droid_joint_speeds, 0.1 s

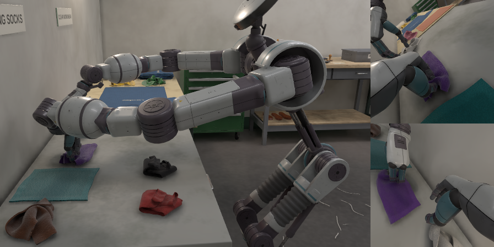R joints 114 47 -88 80 85 -49 3, 908 -253 901, 0 0 -100, 86 50 0, 49, tips 21 23 153, 30 93 154, 6 93 154. L joints 104 12 -73 47 105 -77 -74, 880 -46 826, -1 1 -100, 22 97 0, 6, tips 24 -46 151, 29 -73 154, 6 -73 153. Torso joints 392. Base. Camera 586 1332 1394, -12 -95 -30, -99 12 1

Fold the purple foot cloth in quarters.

[0.00, 0.00, 0.00, 0.00, 0.00, 0.00, 0.00, 0.58, 0.000, 0.000, 0.000, 0.000, 0.000, 0.000, 0.000, 0.000, 0.000, 0.00, 0.00, 0.00, 0.00, 0.00, 0.00, 0.00, 1.00, 0.000, 0.000, 0.000, 0.003, 0.012, -0.005, 0.000, 0.000, 0.000, 0.000, 0.000, 0.000, 0.00]
